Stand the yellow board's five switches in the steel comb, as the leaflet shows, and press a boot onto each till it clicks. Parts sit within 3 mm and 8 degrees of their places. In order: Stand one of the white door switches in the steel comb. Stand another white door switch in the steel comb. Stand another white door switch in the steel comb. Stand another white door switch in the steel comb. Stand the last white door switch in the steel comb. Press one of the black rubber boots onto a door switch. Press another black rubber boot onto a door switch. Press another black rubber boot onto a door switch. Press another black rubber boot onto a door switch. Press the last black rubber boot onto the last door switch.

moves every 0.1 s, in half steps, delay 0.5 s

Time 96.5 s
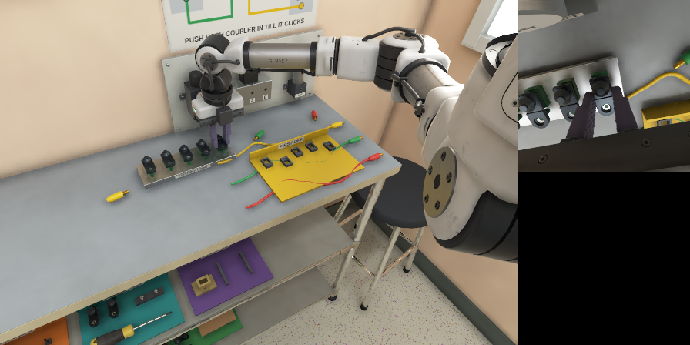C544 R475636409500600501587500550023e561567381

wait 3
R500484500
R500456500
R490434495500500500530
R476430484
R465436481
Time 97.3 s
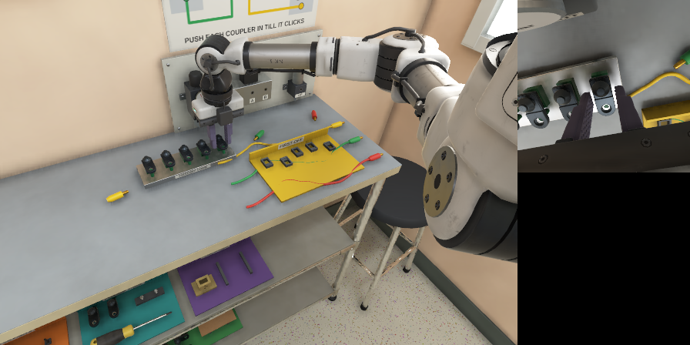C544 R475637409500600500587500550030e561567381

R467448481e478480504
R478462488e482490501
R489482493
hold
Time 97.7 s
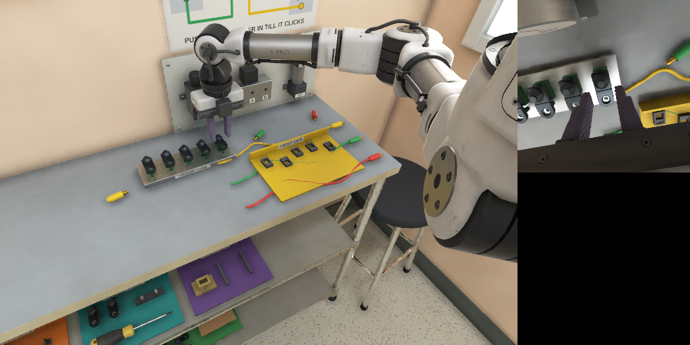C544 R475629408500600501587500550030e561563382

hold
hold
hold
hold
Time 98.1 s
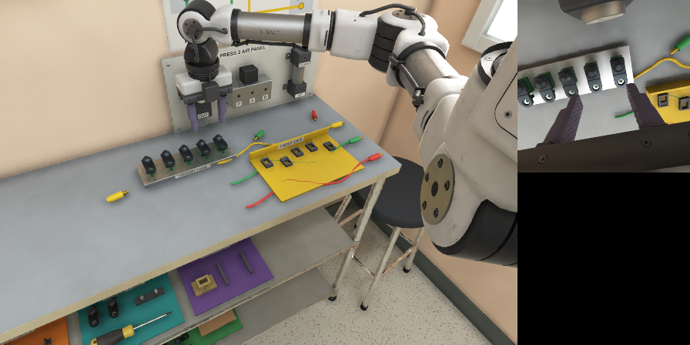C544 R469619405500600500587500550060e557559383

hold
hold
hold
hold
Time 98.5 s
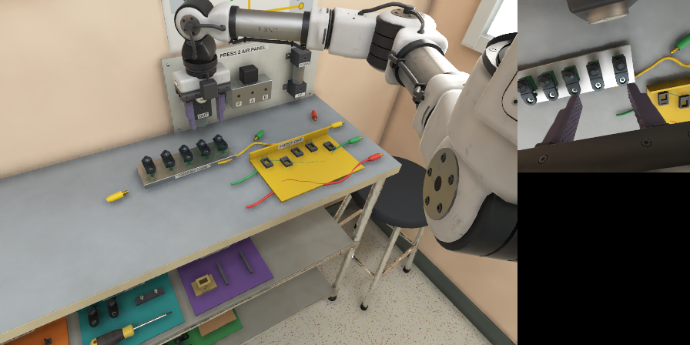C544 R468618405500600500587500550060e556558383

hold
hold
hold
hold
